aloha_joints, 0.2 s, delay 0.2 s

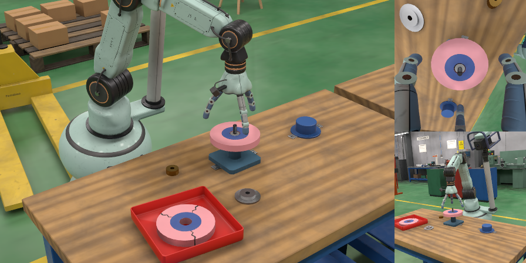R joints -24 7 93 -5 70 -138, 417 175 998, 0 0 -100, -96 29 0, 142, tips 0 -85 145, 74 43 145, -74 43 145. Torso joints 144. Base. Camera 1614 -777 1786, -72 49 -48, 57 82 -2
[-0.419, 0.122, 1.622, -0.088, 1.216, -2.402, 1.00, 0.000, -0.085, 0.145, 0.074, 0.043, 0.145, -0.074, 0.043, 0.145, 0.144, 0.000, 0.000, 0.000]

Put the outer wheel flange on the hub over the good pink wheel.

[-0.411, 0.131, 1.609, -0.086, 1.220, -2.411, 0.95, 0.000, -0.073, 0.147, 0.063, 0.037, 0.147, -0.064, 0.037, 0.147, 0.144, 0.000, 0.000, 0.000]
